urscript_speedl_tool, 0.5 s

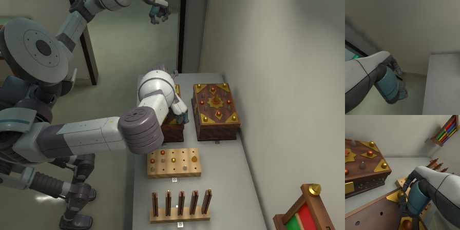R 46 986 847, 0 100 0, 62 0 -78, 5, tips 24 40 134, 28 74 136, 9 56 79. L -52 755 1364, -1 100 0, -72 -1 -69, 10, tips 24 -37 133, 26 -79 135, 9 -54 93. Base. Camera 1130, 2 74 67, 100 -2 0

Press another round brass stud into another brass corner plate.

speedl(in_tool([0.000, 0.000, 0.002, 0.00, 0.00, 0.00]), a=5) # right
rq_move(228) # right
set_thumb([-0.006, -0.063, 0.030]) # right
set_index([-0.010, 0.064, 0.033]) # right
set_middle([0.000, 0.000, 0.002]) # right
speedl(in_tool([0.000, 0.000, 0.000, 0.00, 0.00, 0.00]), a=5) # left
rq_move(233) # left
set_thumb([0.000, 0.000, 0.000]) # left
set_index([0.000, 0.000, 0.000]) # left
set_middle([0.000, 0.000, 0.000]) # left
set_base([0.000, 0.000, 0.000])
